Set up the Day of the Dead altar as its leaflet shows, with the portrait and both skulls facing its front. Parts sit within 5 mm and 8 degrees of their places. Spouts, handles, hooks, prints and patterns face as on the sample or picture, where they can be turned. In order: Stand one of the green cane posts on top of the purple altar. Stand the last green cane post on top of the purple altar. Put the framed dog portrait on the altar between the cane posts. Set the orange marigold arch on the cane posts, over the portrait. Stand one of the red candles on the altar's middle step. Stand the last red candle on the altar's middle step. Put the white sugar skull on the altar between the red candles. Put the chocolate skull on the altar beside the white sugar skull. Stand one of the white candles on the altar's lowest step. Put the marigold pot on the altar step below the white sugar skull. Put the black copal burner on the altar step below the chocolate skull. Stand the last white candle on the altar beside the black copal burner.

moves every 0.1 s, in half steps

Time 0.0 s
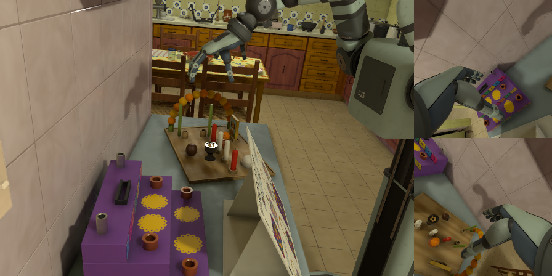C524 R529565558501600500401501488081t513490603i518589604m503590605r489590602e594486521 L510559464499600500599501513080t513510603i518411604m503411605r489410602e595492434

R504498497 L504498497
R504492497 L504492497
R502478498e498484500 L502478498e496484501
R502462500e496466501 L502462498e496468501
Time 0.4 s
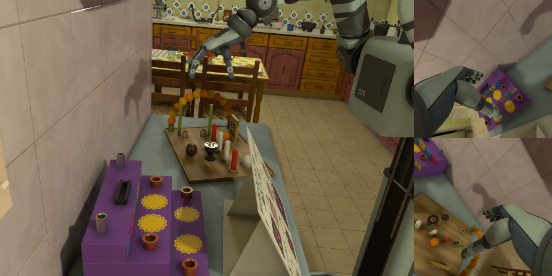C524 R529561558501600500401501488081t513490603i518589604m503590605r489590602e594485521 L510555464500600500599500513080t513510603i518411604m503411605r489410602e596491434

R504452499e498458500 L504454499e498460502
R504450497e500458500 L504452499e500460502
R504456497e498460500 L504456497e498462500
R502470498e492464501 L504470497e494466499
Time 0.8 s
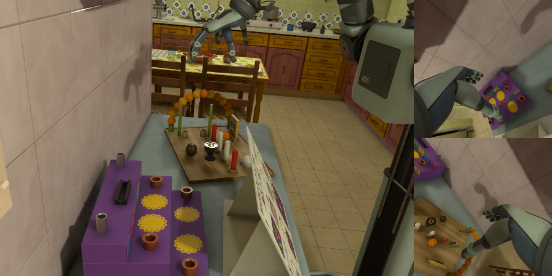C524 R529551558501600499401501488081t513490603i518589604m503590605r489590602e594475520 L510545464499600500599501513080t513510603i518411604m503411605r489410602e596481434

R502486498e490480501 L502486498e492480499
hold
L502500498
hold
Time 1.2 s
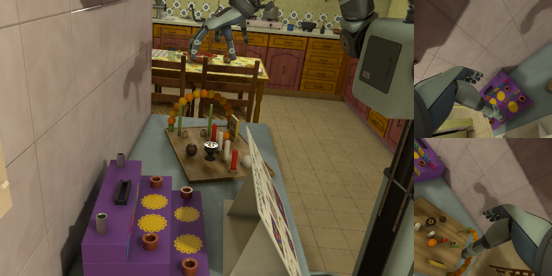C524 R529551558501600499401501488081t513490603i518589604m503590605r489590602e593473521 L510545464500600500599500513080t513510603i518411604m503411605r489410602e595479434

hold
R494510503t500502501i500498501m500498500r500498500 L507500491500506500500
R481526507502498500500t500505501i500495501m500495500r500495500 L508504483500512500500
R463544513504494497500t500508501i500492501m500492500r500492500 L506506473500518500500
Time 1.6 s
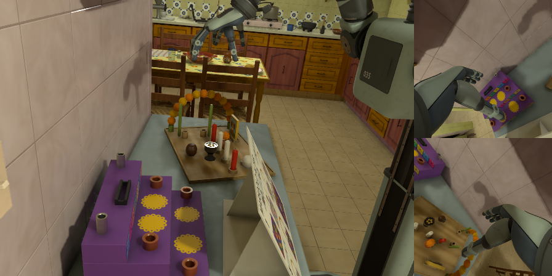C524 R526555560501600500401501486080t513493604i518585605m503586605r490586602e591474522 L511545462500600499600500506080t513510603i518411604m503411605r489410602e596478431

R450560519504494497500t500510500i500490500m500490500r500490500 L507510465500526500500
R442572522504494497500t500511500i500490500m500489500r500489500 L511512460502530500500
R440576522504492497500t500511500i500490500m500488500r500489500 L512510458502530502500
R440576522506492497500t500505500i500497500m500498500r500494500 L514510458500530502500
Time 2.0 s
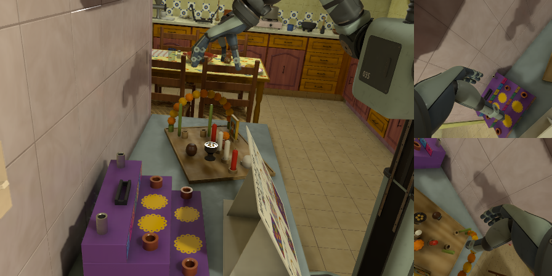C524 R512572565505600503402505481055t513505604i518573605m503573605r490573602e577483531 L513548453499600500599501484080t513510603i518411604m503411605r489410602e598477419

R440578522506494499500t501516500i500491500m500496500r500495500 L515510460500532500500
R443578524504494499500t500502500i500499500r500499500 L514510458500532500500
R443580524504494497500t500506500i500497500r500498500 L512512458500532500500
R442580522504494497500t499496500i500501500m500498500 L510512458500530500500
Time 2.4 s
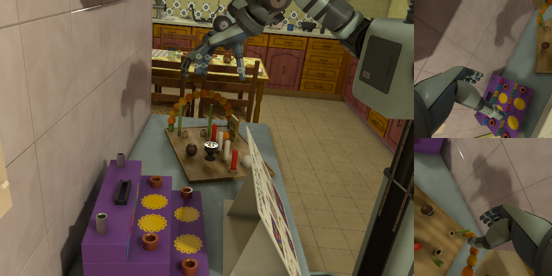C524 R499590571507600507403508476046t513512605i518570605m503571605r490571602e564499540 L515551444499600500592501461080t513510603i518411604m503411605r489410602e600479407

R442580522504494499500 L512512458500530500500
R448578519504494499500 L514512458500532500500
R456570518504494499500t500498500 L512512458500532500500
R471554512 L512510458500530500500
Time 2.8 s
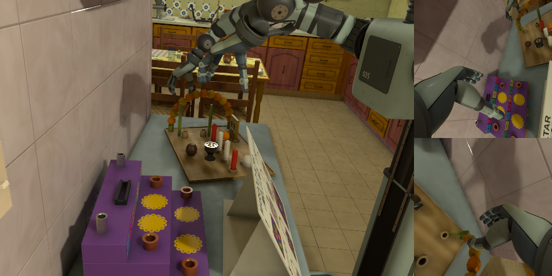C524 R488607575508599510405511472048t512509605i518570605m503571605r490570602e558518550 L517554435499600500580501440080t513510603i518411604m503411605r489410602e601483398

R487536506502498502500 L512510458500530500500
R496516501 L514510458500530500500
L514512458500530500500
L512512458500532500500
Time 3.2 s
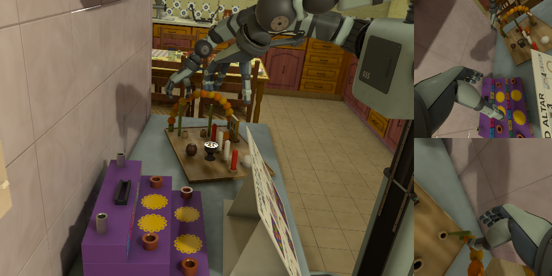C524 R487611576507599510405510471048t512509605i518570605m503570605r490570602e557524552 L520557426499600500563500423080t513510603i518411604m503411605r489410602e602486391

L511512460500532500500
L511512460500530500500
L511510464500526500500
L510508472500520498500
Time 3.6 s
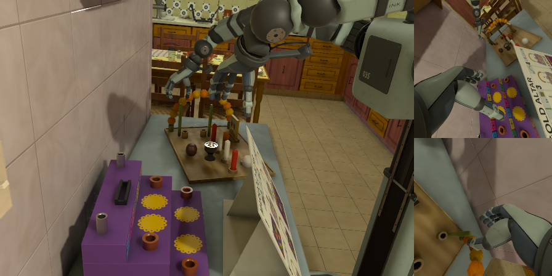C524 R487611576507599511405510471048t512509605i518570605m503570605r490570602e557524552 L521559418499600500545500411080t513510603i518411604m503411605r489410602e600490388

L507504481500514500500
L505502491500508500500
L504500497
hold
hold
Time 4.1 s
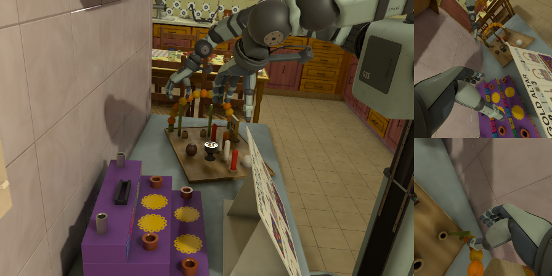C524 R487611576507599511405510471048t512509605i518570605m503570605r490570602e557523552 L522560416500600500540500408080t513510603i518411604m503411605r489410602e599491387

hold
L504498499
R506498497 L506498499
hold
L504498501
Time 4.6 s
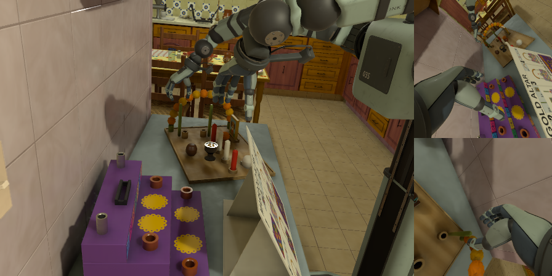C524 R487611576507599511405510471048t512509605i518570605m503570605r490570602e557523551 L522560416500600500540500408080t513510603i518411604m503411605r489410602e600491387

hold
hold
R505512503t500501500i500499500m500498500r500498500
R507528505t500505500i500495500m500495500r500495500
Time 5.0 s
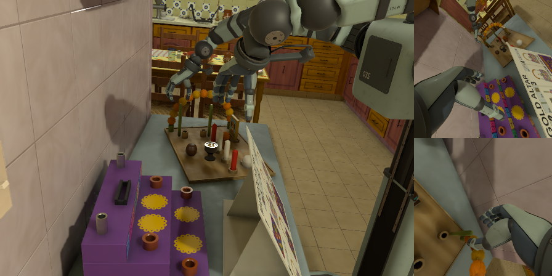C524 R487613576507599511405510471048t512509605i518569605m503570605r490569602e557524552 L522560416500600500540500408080t513510603i518411604m503411605r489410602e600491387

R507544505t500508500i500492500m500491500r500492500
R507556505500502500500t500511500i500489500m500489500r500490500
R505562503t500511500i500489500m500489500r500489500
R502560502500500500500t500511500i500488500m500489500r500488500
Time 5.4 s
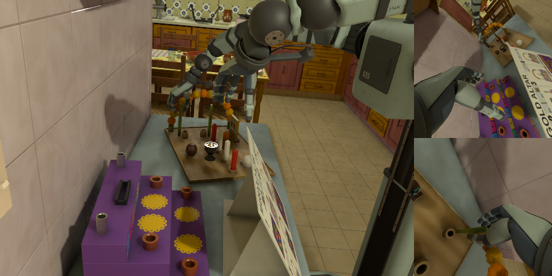C524 R488626577508599510405511472024t512521605i518557606m503557606r490558602e556533554 L522560416500600500540500408080t513510603i518411604m503411605r489410602e600491387

R502556502t500511500i500491500m500489500r500489500
R504548499t500504500i500494500m500494500r500495500
R504536499t500504500i500496500m500496500r500496500
R504522497t500503499i500497499m500499499
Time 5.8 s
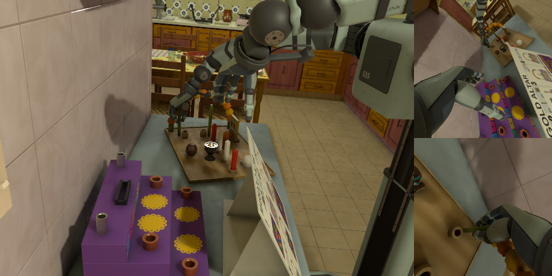C524 R488636577508599511405511472009t512527605i518549606m503549606r490550603e557544557 L522560416500600500540500408080t513510603i518411604m503411605r489410602e600491387

R504510497t501508498i500495499m500497499
Rt501511496i500493497m500496498r500494500
R504500499i500495498
Ri499495498
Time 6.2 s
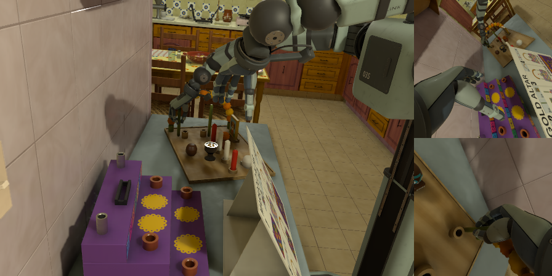C524 R488637577508599511405511472005t513530604i518546605m503549605r489544603e558546557 L522560416500600500540500408080t513510603i518411604m503411605r489410602e600491387

Rm500496499
Rt500509497
Rm501495498
Rm501495498
hold
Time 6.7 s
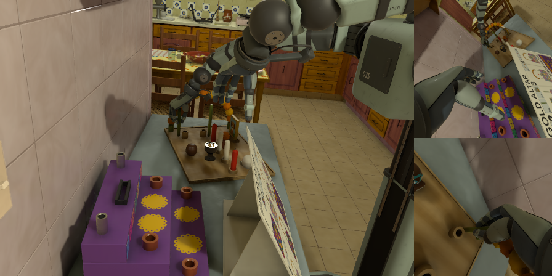C524 R488637577508599511405510472005t513530604i517546605m503549605r490543603e558545557 L522560416500600500540500408080t513510603i518411604m503411605r489410602e600491387

hold
R504484497
R504468497t500508498m500496498
R504450497i500497499
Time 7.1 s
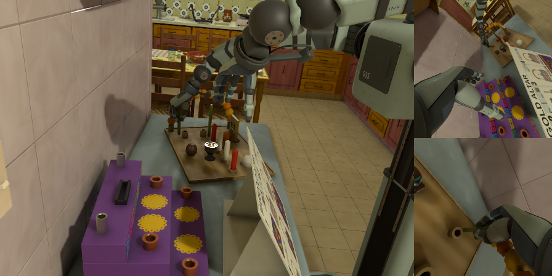C524 R488634577508599510405511472005t513530604i517546605m503549605r490543603e557542556 L522560416500600500540500408080t513510603i518411604m503411605r489410602e600491387

R507438495500498500500t500507498 L504498497
R518424481500490500500
R528416466500482500500t500506498m501496499e496426458
R535412457500478500500i500498499e502424453
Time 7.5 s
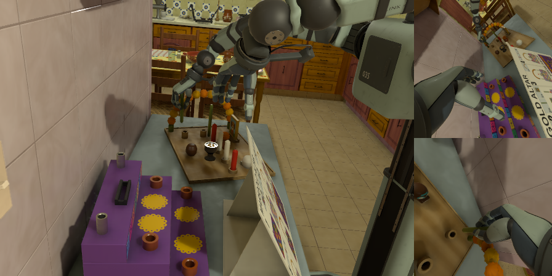C524 R491618573507599511407510465005t513530604i517546605m503549605r490543603e556526550 L522560416500600500540500408080t513510603i518411604m503411605r489410602e600491387

R536414453502476500500t500505498e508424458
R538416450502476500500
R540420450500474498500t499505499i500498500m500496498
R538424452500474498500t499506499
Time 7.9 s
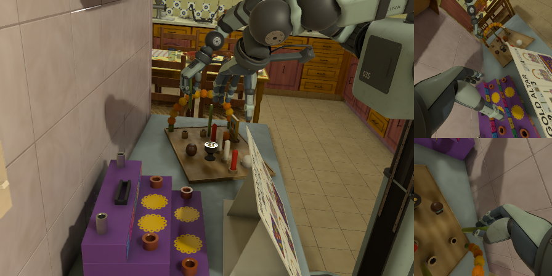C524 R498599563504599512415510448006t513529604i518547605m504549606r490543603e559509540 L522560416500600500540500408080t513510603i518411604m503411605r489410602e600491387

R535430457500478498500t500508498i500497499m500495498
R528448468500484500500t500507498m500496498
R519468479500488500500t500505498i500499499m500497498
R509484491t499503499m500497499
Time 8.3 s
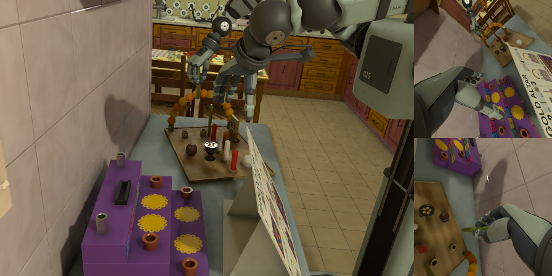C524 R504588555503599513423510437005t513530604i518546605m503549605r490543603e563500535 L522560416500600500540500408080t513510603i518411604m503411605r489410602e600491387

Rt499502499i499500500
Rt500504499i499499500m501496498
Rt500506499i499498500
Rt500506498
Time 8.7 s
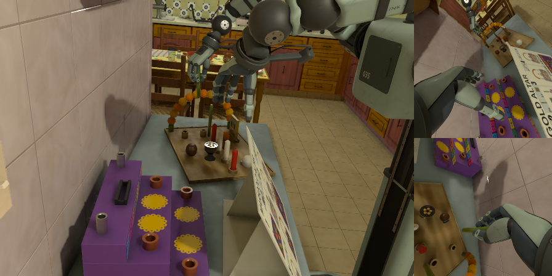C524 R504587555503599513423510437006t512529604i517547605m503549605r490543603e563500535 L522560416500600500540500408080t513510603i518411604m503411605r489410602e600491387

R504498499
Rt500504499m500497499 B502503502
Ri500499500 B507510509
Rm500496499 B514521518
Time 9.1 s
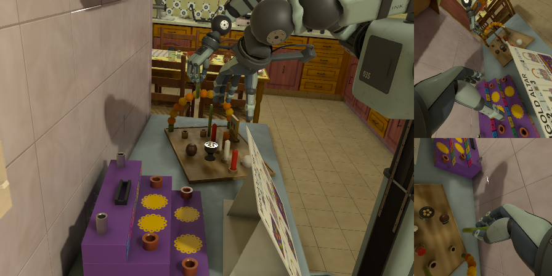C524 R503587552502599512424510436006t512529604i517546605m503549605r490543603e562500532 L522559414500600500541500409080t513510603i518411604m503411605r489410602e600491385

Rm500497499 B521531527
Rt500503499 B527540534
Rt500502499i500500499 B531547539
Ri500501500m500498499 B533551542
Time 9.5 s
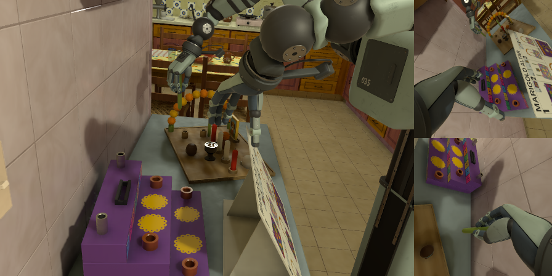C524 R487587517502599513431511429006t512529605i517546605m503549606r490543603e549500503 L520560381500600500550500414080t513510603i518411604m503411605r489410602e601492362

B533551544
Rt500504499i500499500m500497499 B531549543
Rt500506499i500497499 B528545538
Rt500504499i500498499 B525539533
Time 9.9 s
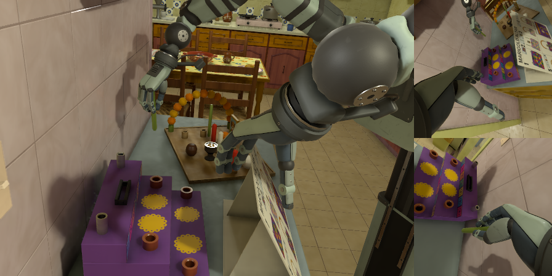C524 R474587471500599513440511420006t513529604i517547605m503549606r490543603e536499466 L525560341500600500561500421080t513510603i518411604m503411605r489410602e607491332

B520530526
B514521519
B507510509
hold
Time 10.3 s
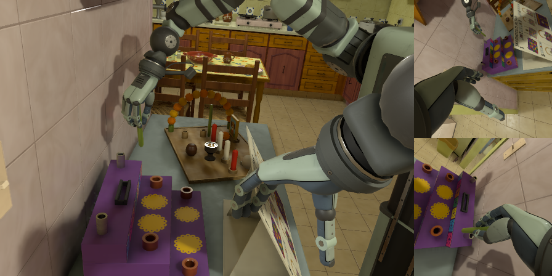C524 R469587449499599514445511417006t513529604i518547605m503549606r490543603e532500449 L528560322500600501566501425080t513510603i518411604m503411605r489410602e611491319

hold
hold
hold
hold
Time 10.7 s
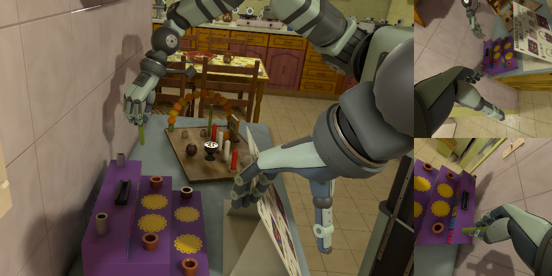C524 R470587452499599513445510417006t513529604i518547605m503549606r490543603e532500449 L528559325500600500566500425080t513510603i518411604m503411605r489410602e610491320

hold
hold
Rt499504499m501496498
hold
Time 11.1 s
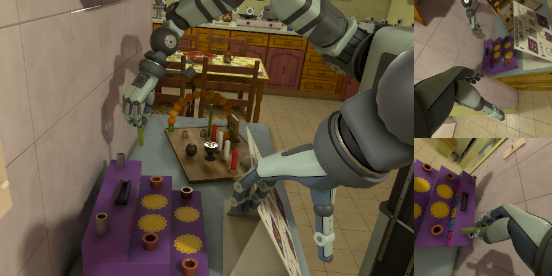C524 R469587451499599513445511417006t513529604i518547605m503549606r490543603e532500449 L528560323500600500566500425080t513510603i518411604m503411605r489410602e611491319

hold
R494500501500500502500
R482504501499500504500m500497499
R465508504501500508500
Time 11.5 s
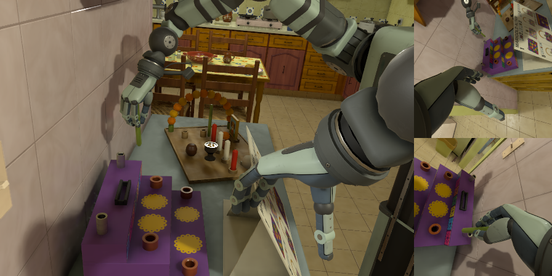C524 R467587451498599513445509417006t512529604i518547605m503549605r490543603e531501450 L528560324500600500566500425080t513510603i518411604m503411605r489410602e610491319

R454510508500500510500
R458514507500500510500m500497498
R471516505501502508500
R485510504
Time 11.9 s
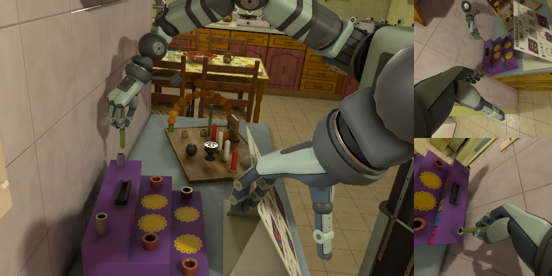C524 R458591452491599514444506417006t512529604i518547605m503549605r490543603e528506453 L528560324500600500566500425080t513510603i518411604m503411605r489410602e610491319

R498502502500500502500
R504498501
hold
hold
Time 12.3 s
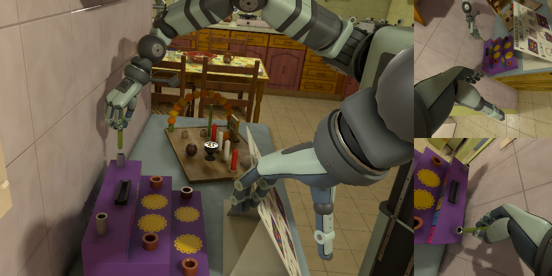C524 R458591453490599514444506417006t512529604i518547605m503549605r490543603e528507454 L528560324500600500566500425080t513510603i518411604m503411605r489410602e610491319

R502502498500500498500
R503506496501500496500
R504512499501500496500
R504518501
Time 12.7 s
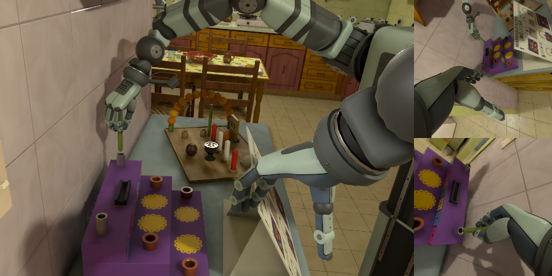C524 R458593452492599514444508417006t512529604i518547605m503549605r490543603e527508454 L528560324500600500566500425080t513510603i518411604m503411605r489410602e610491319

R502520500
R502516500
R504508501
R504502501
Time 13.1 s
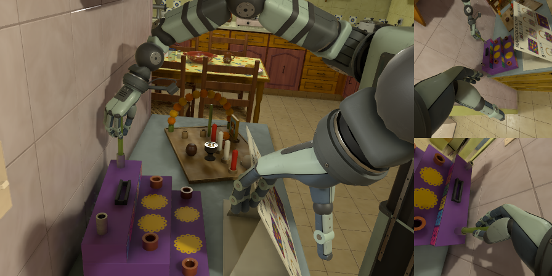C524 R458597452493599514444508417006t512529604i518547605m503549605r490543603e526510454 L528560324500600500566500425080t513510603i518411604m503411605r489410602e610491319

Rt500505499
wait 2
Rt500504499
R502502500500500498500
R502510500
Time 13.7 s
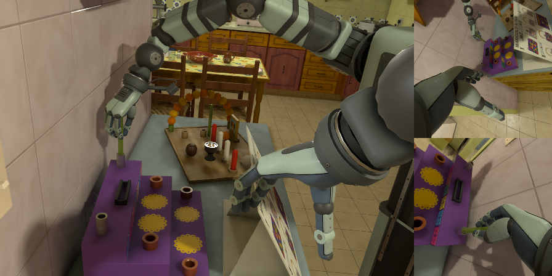C524 R458597452493599514444508417006t512529605i517546605m503549605r490543603e526510454 L528560324500600500566500425080t513510603i518411604m503411605r489410602e610491319

R502518502
R502524502i500499500
R500526502t500506498i500499500
R498528502t499507498m500499500
